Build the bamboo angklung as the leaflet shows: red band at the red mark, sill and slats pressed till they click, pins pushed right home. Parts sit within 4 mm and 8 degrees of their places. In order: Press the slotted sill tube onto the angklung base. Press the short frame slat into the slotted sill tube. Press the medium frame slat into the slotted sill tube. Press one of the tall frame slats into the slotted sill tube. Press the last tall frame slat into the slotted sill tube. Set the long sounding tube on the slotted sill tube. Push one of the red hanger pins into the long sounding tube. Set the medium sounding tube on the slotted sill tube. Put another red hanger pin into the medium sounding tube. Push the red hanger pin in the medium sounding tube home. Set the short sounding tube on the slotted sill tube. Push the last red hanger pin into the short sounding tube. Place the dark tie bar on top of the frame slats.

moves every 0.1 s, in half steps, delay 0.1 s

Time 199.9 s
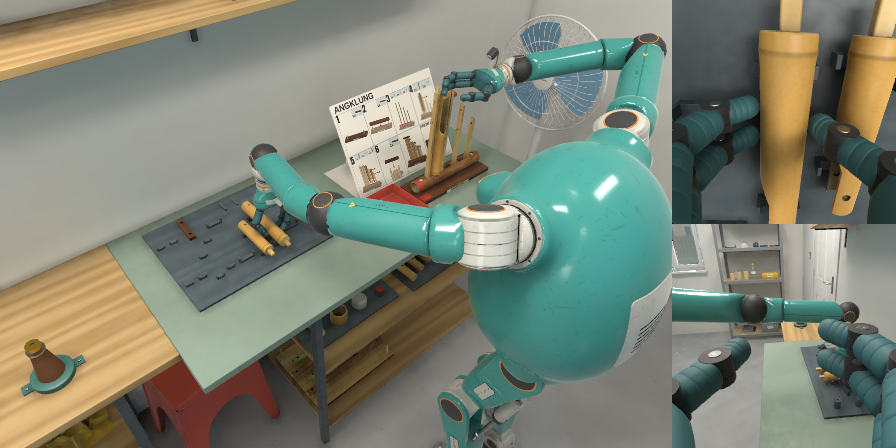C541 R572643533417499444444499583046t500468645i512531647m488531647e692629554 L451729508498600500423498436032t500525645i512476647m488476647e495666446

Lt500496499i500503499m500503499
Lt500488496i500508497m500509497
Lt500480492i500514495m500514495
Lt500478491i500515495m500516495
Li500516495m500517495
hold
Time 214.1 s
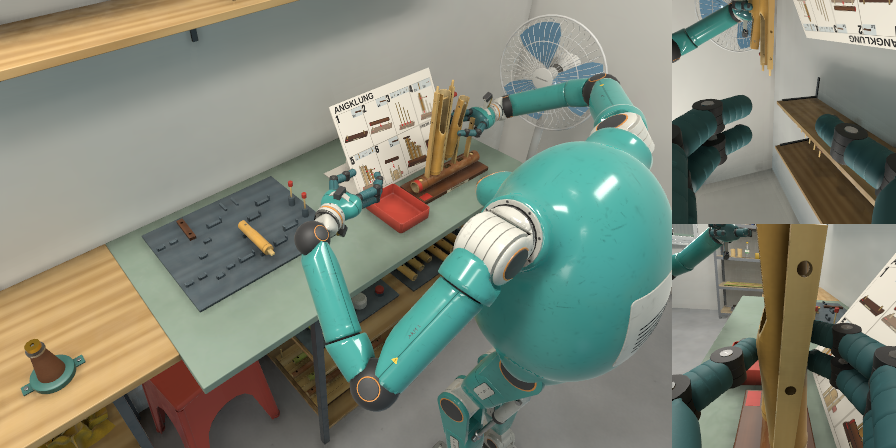C541 R588696577418500443443489582028t500476645i512521646m488521646e679658562 L513667480546501589411500546044t500531645i512470647m488470647e515705370

R498506500494504494500
R498506500494504494500
R500506502494504496500
R500506504494504496500
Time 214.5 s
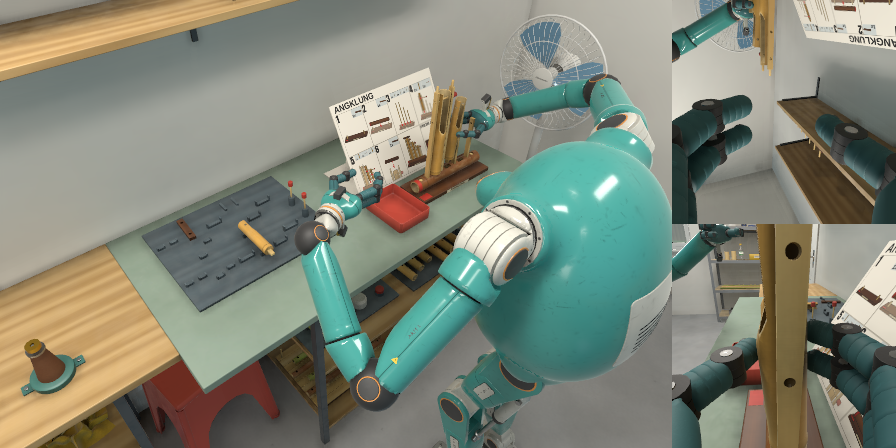C541 R587697577416501445445496583028t500476645i512521646m488521646e679658562 L513667480546501589411500546044t500531645i512470647m488470647e515705370

R500508502494504494500
R500512500
R500516500
R500512500
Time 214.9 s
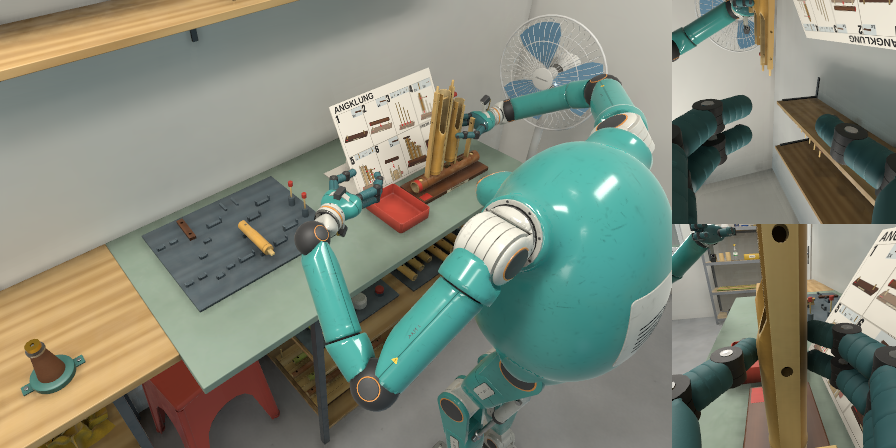C541 R587699578415502447447500585028t500476645i512521646m488521646e679659562 L513667480546501589411500546044t500531645i512470647m488470647e515705370

hold
hold
R500506500
R500512500
